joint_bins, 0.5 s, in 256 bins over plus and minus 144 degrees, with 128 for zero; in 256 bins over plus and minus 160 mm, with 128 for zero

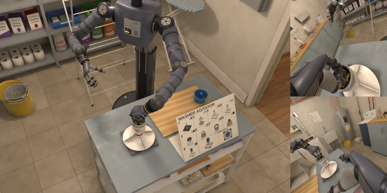R joints 32 43 -39 116 -114 41 -119, 501 -34 291, -11 88 -47, 99 13 0, 96, tips 15 -12 123, 21 106 124, 4 106 125, -13 107 122, -28 104 102. L joints 69 39 -61 49 104 -84 -79, 628 304 208, 0 -1 -100, -11 99 -1, 24, tips 19 -27 124, 24 -65 125, 5 -68 125, -10 -43 56, -22 -42 51. Torso joints 785. Base. Camera 1506 731 1455, -62 -28 -73, -43 90 2

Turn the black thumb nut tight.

128 128 128 128 128 128 128 255 128 128 128 128 128 128 128 128 128 128 128 128 128 128 128 132 120 126 113 126 118 111 22 128 128 128 128 128 128 128 128 128 128 128 128 128 128 128 128 128 128 128
